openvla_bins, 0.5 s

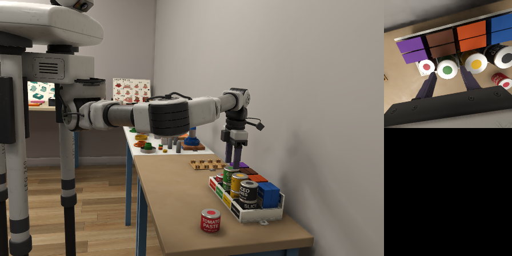R 139 119 1098, -7 98 20, 27 21 -94, 57. Base. Camera 452, 6 -98 -20

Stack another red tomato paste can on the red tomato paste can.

104 144 65 128 128 128 158 128 128 128
